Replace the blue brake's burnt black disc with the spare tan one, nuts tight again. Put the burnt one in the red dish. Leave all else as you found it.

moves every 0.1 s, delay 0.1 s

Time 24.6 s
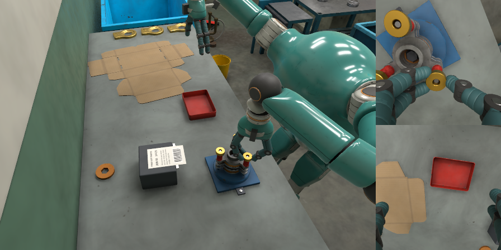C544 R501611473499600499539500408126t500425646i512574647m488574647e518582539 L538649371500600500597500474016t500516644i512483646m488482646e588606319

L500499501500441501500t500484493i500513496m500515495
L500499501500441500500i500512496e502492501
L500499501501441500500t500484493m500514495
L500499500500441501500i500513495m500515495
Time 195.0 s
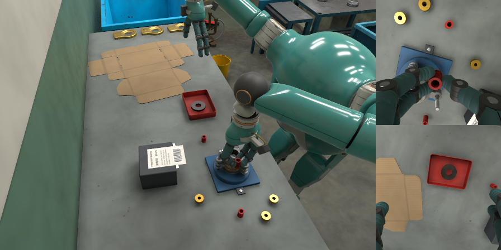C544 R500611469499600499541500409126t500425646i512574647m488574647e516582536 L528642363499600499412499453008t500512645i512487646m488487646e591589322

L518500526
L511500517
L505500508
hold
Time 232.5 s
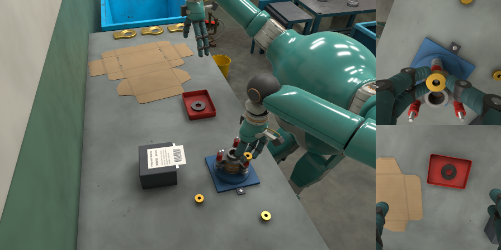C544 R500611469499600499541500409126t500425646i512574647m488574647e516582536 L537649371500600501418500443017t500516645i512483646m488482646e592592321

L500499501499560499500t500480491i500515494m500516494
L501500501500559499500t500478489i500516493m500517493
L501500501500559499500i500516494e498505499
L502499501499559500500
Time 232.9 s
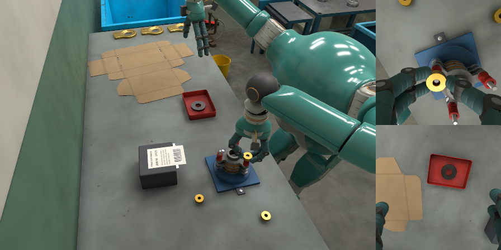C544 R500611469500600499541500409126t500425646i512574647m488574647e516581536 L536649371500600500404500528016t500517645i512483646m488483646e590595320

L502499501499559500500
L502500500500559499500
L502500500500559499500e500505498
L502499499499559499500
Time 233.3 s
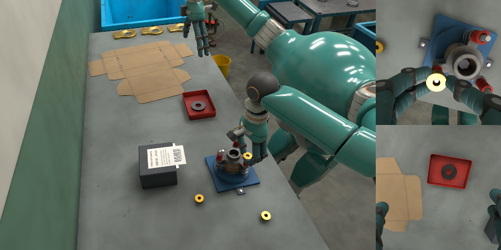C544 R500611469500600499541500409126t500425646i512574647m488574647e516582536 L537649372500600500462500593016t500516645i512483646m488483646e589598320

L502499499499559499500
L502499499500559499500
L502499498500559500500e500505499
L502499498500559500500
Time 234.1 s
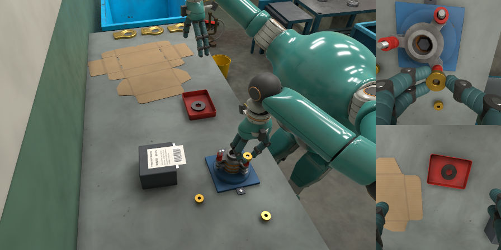C544 R500611469500600499541500409126t500425646i512574647m488574647e516581536 L538649372500600500599500516017t500516645i512483646m488482646e588604318

L500500499500510500500t500502500i500498500m500498500
L500500499500465501500t500503500i500497500m500497500e503492501
L500500500500445501500t500504500i500496500m500496500
L499500501501441500500t500507500i500495500m500496500
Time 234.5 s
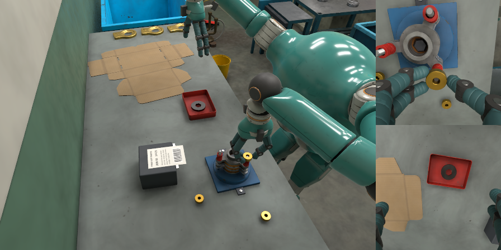C544 R500611469499600499541500409126t500425646i512574647m488574647e516581536 L538649371500600499598500522023t500520645i512479647m488480647e588604318

L499500501501441500500
L499500501500441501500i500498500e502490502
L500500501500441501500m500499500
L500499500500441501500
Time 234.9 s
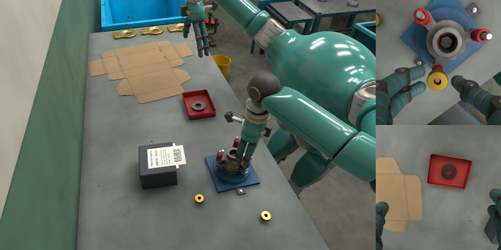C544 R500611469500600499541500409126t500425646i512574647m488574647e516581536 L537649372500600500544500590033t500526645i512476647m488476647e589601319

L499500500501441500500
L498500500501441500500e502491502
L499500499500441501500
L499500500500441501500
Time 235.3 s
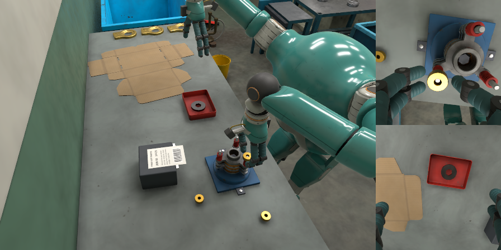C544 R500611469500600499541500409126t500425646i512574647m488574647e516582536 L537649372500600500457500590033t500526645i512476647m488476647e589598319

L500500500500441500500
L500500499500441500500e502492502
L499500499500441501500
L500500499500441501500
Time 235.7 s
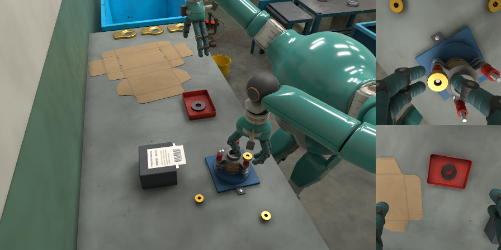C544 R500611469499600499541500409126t500425646i512574647m488574647e516582536 L537649371500600500403500523033t500526645i512476647m488476647e590595320

L500500499500441501500e504492501
L500500499501441501500
L501499499501441501500
L501500499500441500500e503492502
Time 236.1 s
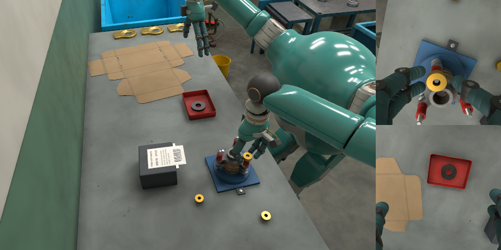C544 R500611469499600499541500409126t500425646i512574647m488574647e516581536 L537649371500600500421500438033t500526645i512476647m488476647e592592321

L501500499500441500500
L501500500500441500500t500497500i500505500m500505500
L501500500500441501500t500490500
L501500500500445501500i500505500m500505500e503491503
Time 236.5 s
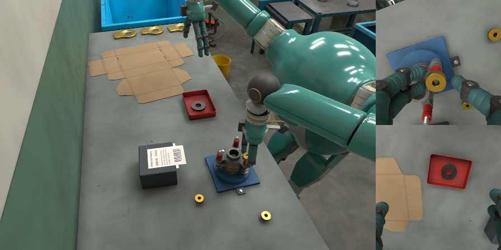C544 R500611469499600499541500409126t500425646i512574647m488574647e516582536 L537649371500600500499500400030t500525645i512477647m488477647e593589321

L501500500501466500500t500496500i500506500m500505500
L500500500501488500500i500501500m500502500
Lt500493497i500507497m500508497
Lt500484493i500513495m500514495
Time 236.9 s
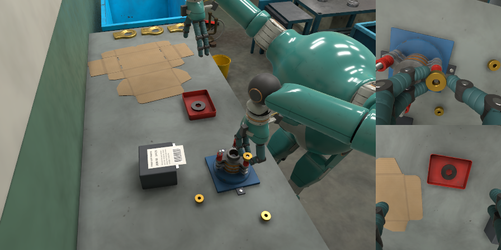C544 R500611469499600499541500409126t500425646i512574647m488574647e516581536 L537649371500600500540500408021t500519645i512481647m488480647e594587322

L500500499499504500500t500478490i500518493m500518493
L499499499499525500500
L499499500500547500500i500518493m500518493
L499499500500557499500
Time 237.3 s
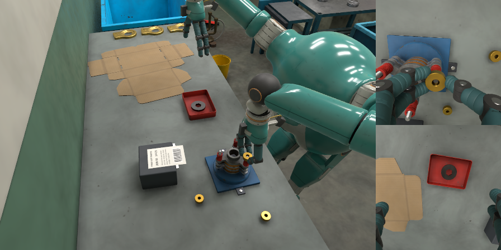C544 R500611469499600499541500409126t500425646i512574647m488574647e516581536 L537649371500600500515500401016t500516644i512483646m488482646e593588322

L499499500499559499500t500482492i500515494m500516494e497505499
L499499501499559500500t500483493i500514495
L499499501500559500500
L500499501500560499500m500515494e497505499
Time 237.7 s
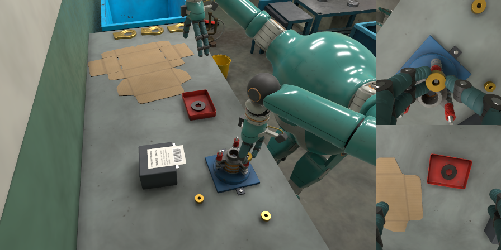C544 R500611469499600499541500409126t500425646i512574647m488574647e516582536 L537649371500600500433500426017t500516645i512483646m488482646e592591321

L500499501499559499500
L500499501499559499500t500481491i500515494m500516494
L501499501500559499500t500480491
L501499501500559500500t500479490i500516494m500517494e499505499
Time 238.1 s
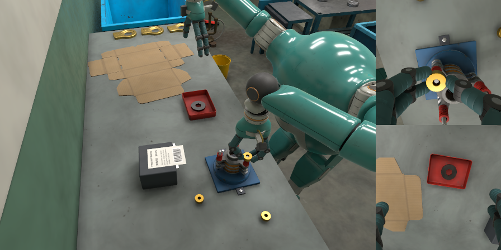C544 R500611469499600499541500409126t500425646i512574647m488574647e516581536 L536649371500600499400500507016t500517645i512483646m488483646e590594320

L502499501499559500500
L502499500499559499500
L502499500500559499500e499505499
L502499500500559499500
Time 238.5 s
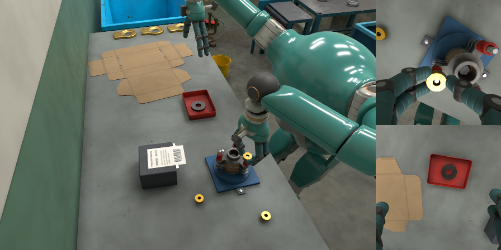C544 R500611469500600499541500409126t500425646i512574647m488574647e516582536 L537649372500600500443500582016t500517645i512484646m488483646e590597320

L502499499499559499500
L502499499499559499500
L502499499499559500500e500504499
L502499498500559500500
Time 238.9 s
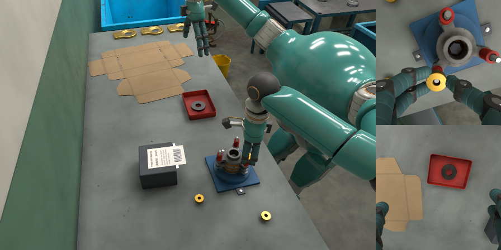C544 R500611469500600499541500409126t500425646i512574647m488574647e516582536 L537649372500600500528500596016t500517645i512483646m488483647e589600319

L502499498500559499500
L501499498499559499500
L501499498499559499500t500484493i500513495m500513495e500505498
L501499497499559500500t500494498i500504499m500504499
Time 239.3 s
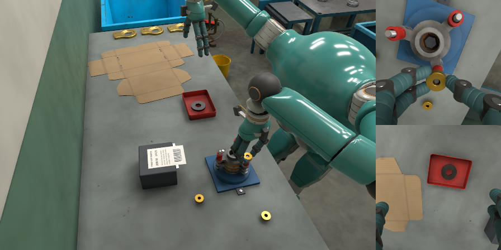C544 R500611469499600499541500409126t500425646i512574647m488574647e516582536 L538649372500600500593500538016t500516645i512483646m488483647e588604318

L500499497499551500500t500501500i500499500m500499500
L500499498500510500500t500502500i500498500m500498500
L500499500500465500500t500503500i500497500m500497500e501494501
L500500500500444500500t500504500i500497500m500496500
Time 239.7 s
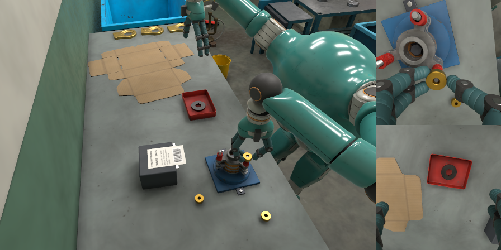C544 R500611469499600499541500409126t500425646i512574647m488574647e516581536 L538649371500600500600500500021t500519645i512480647m488481647e588606318

L500500501500441500500t500507500i500495500m500495500
L499500501501441501500e502491502
L499500501501441501500t500503500
L500500500500441501500t500501500
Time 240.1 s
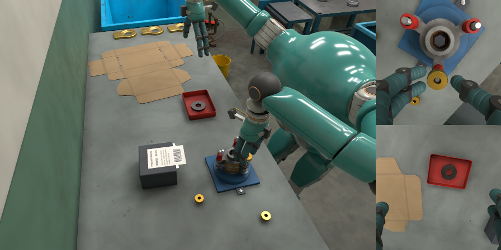C544 R500612469500600499541500409126t500425646i512574647m488574647e516581536 L537649371500600500563500578032t500525645i512476647m488476647e589602319

L499500500500441501500e502493501
L499500500501441501500
L499499500501441501500e502492502
L499500500500441500500
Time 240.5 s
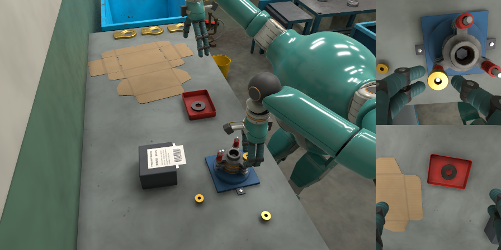C544 R500611469499600499541500409126t500425646i512574647m488574647e516582536 L537649371500600500478500598033t500525645i512475647m488475647e590599319

L499500500500441500500
L499500499501441501500e504492501
L500500499501441501500
L500500499500441501500
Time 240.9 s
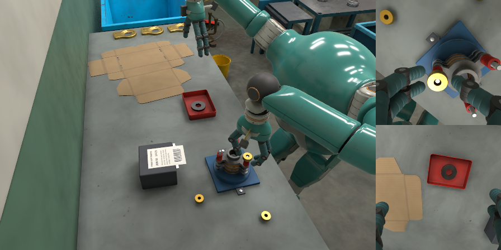C544 R500611469499600499541500409126t500425646i512574647m488574647e516582536 L537649371500600500410500544033t500525645i512475647m488475647e590596320

L500500499500441500500e502492502
L500500499500441501500
L500500499500441501500
L501500499501441501500e503492503
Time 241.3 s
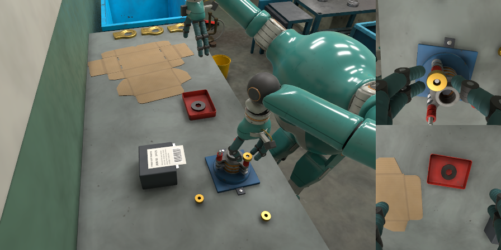C544 R500611469499600499541500409126t500425646i512574647m488574647e516581536 L537649371500600499410499457033t500525645i512475647m488475647e591593321

L501500499501441501500
L501500500501441500500
L501499500500441500500t500496500i500505499m500505499
L501500500500441501500i500506499m500506499e502492503
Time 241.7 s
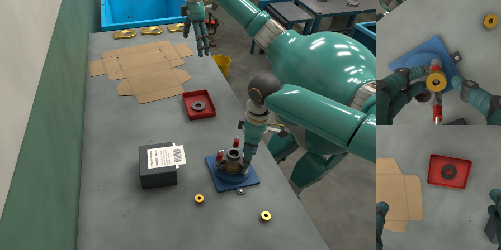C544 R500611469499600499541500409126t500425646i512574647m488574647e516582536 L537649371500600500477500403033t500525645i512475647m488475647e593590321

L501500500500445501500t500496501i500506500m500506500
L501500500500466500500t500496500i500505500m500505500
L500500500500488500500t500495500i500499500m500499500
Lt500498499i500501499m500502499
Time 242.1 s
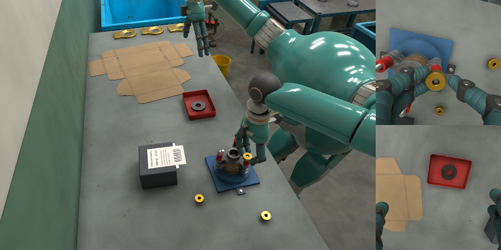C544 R500611469499600499541500409126t500425646i512574647m488574647e516581536 L538649371500600499540499408023t500520646i512481647m488480647e593587322

Lt500492497i500507498m500508498
L500500499500504500500t500485493i500514495m500515495
L500500499500522500500t500479490i500518493m500519493
L499500499500542500500e500504498
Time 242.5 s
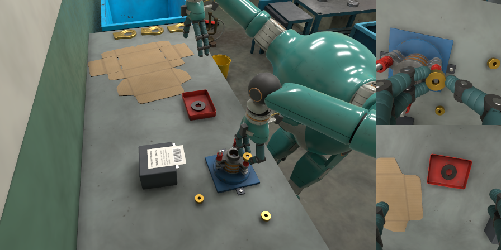C544 R500611469499600499541500409126t500425646i512574647m488574647e516582536 L537649371500600499534499406017t500516644i512482646m488482646e593587322

L499500499500550499500i500517494m500518493
L499500500500552499500
L499500500500552500500
L500500500500552500500e499504499
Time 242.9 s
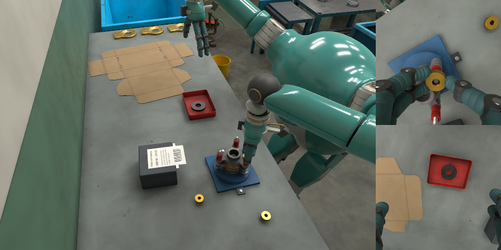C544 R500611469499600499541500409126t500425646i512574647m488574647e516581536 L537649371500600500460500408016t500516644i512483646m488482646e593590321

L500500500499552500500
L500500501499552500500
L500500501499552499500
L501500500499552499500e498504499
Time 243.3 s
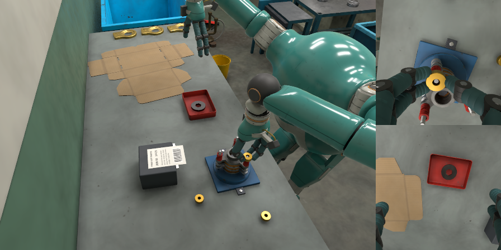C544 R500611469500600499541500409126t500425646i512574647m488574647e516582536 L537649371500600500407500463016t500516644i512483646m488483646e592593320

L501500500500552500500
L501500500500552500500t500485494i500512496m500513496
L501500500499552500500t500495498i500504499m500504499
L502500500499548500500t500501500i500499500m500499500e499504499
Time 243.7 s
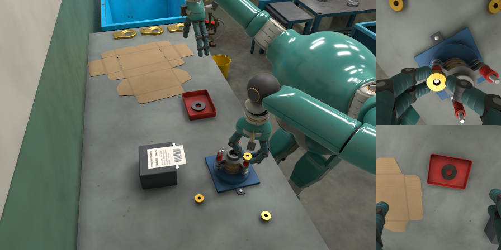C544 R500611469499600499541500409126t500425646i512574647m488574647e516581536 L536649371500600500408500540017t500517644i512483646m488483646e591595320

L501500500500530499500t500501500i500498500m500497500
L501500500500511499500t500502500i500496500m500496500
Lt500503500i500495500m500495500
Lt500506500i500493500m500494500
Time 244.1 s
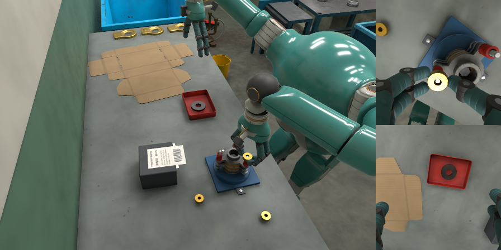C544 R500611469499600499541500409126t500425646i512574647m488574647e516581536 L537649371500600500429500571023t500521645i512481646m488480646e590597320

L500500500t500507500m500495500
Lt500505500
L500499500
L500493500
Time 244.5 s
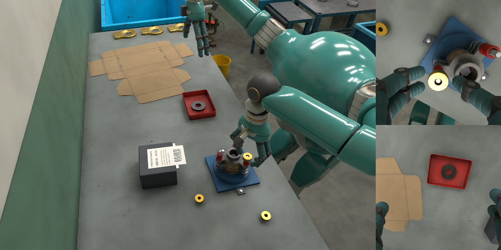C544 R500611469499600499541500409126t500425646i512574647m488574647e516581536 L537649371500600500429500571035t500527645i512475646m488475646e590597320

L499486499t500501500
L494485497500497500500t500495499i500504499m500504499
L487488493500492500500t500499500i500500501m500501500
L476493487500486500500t500493499i500505499m500506499
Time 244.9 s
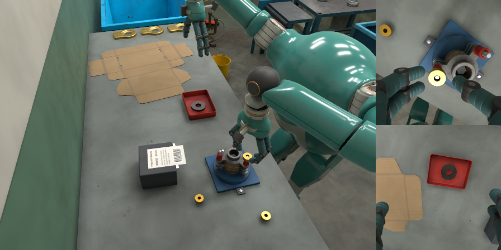C544 R500611469499600499541500409126t500425646i512574647m488574647e516581536 L535644370500600500427500568033t500526645i512476646m488476646e590595320

L465498482500481500500t500501501i500499501m500499501
L459501479500477501500e482500510
L458502478500476501500
L459507478499477501500
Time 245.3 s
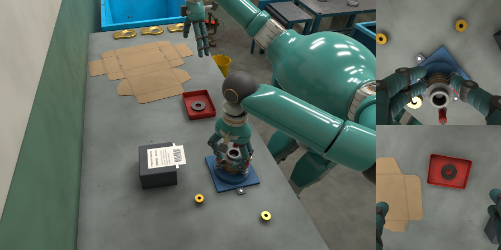C544 R500611469500600499541500409126t500425646i512574647m488574647e516582536 L519643362500600501410500543032t500525645i512476647m488476647e584595324

L461515480499478501500i500499500m500499500
L468527484500482500500
L475537487500486500500
L484541491499491501500
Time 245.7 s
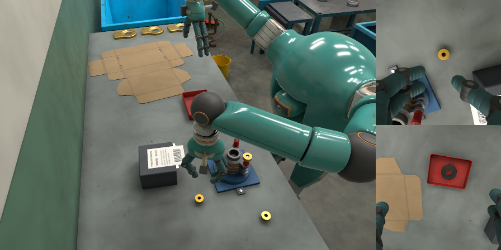C544 R500611469499600499541500409126t500425646i512574647m488574647e516582536 L504652354501600501401501514033t500526645i512475647m488475647e574599329

L492539496499495501500
L497530499
L499520500
L500510500
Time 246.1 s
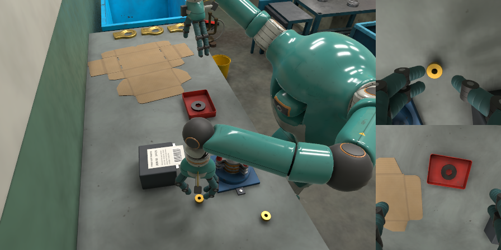C544 R500611469499600499541500409126t500425646i512574647m488574647e516582536 L500667353500600500400500507033t500526645i512475647m488475647e571607329

hold
hold
hold
L502507500e502498499
L503514500t500496500i500504500m500505500e502502498
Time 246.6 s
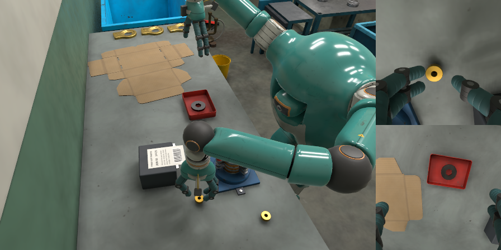C544 R500611469499600499541500409126t500425646i512574647m488574647e516582536 L500668353500600500400500507034t500526645i512475647m488475647e571608329

L502515500501500500500t500495500i500505500
L501513500i500505500m500506500
L500507500t500495500i500505500m500506500
Lt500495500i500505500m500506500
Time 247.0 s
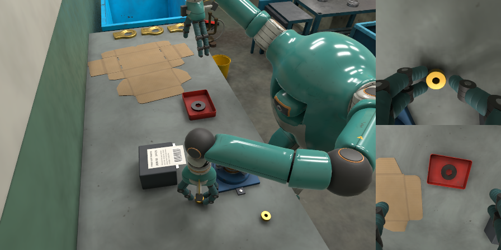C544 R500611469500600499541500409126t500425646i512574647m488574647e516582536 L501674353500600501400500507025t500522645i512479647m488479647e571610328

Lt500498500i500502500m500501500
Lt500494498i500505498m500505498
Lt500488495i500509497m500510496
Lt500484493i500512496m500513495
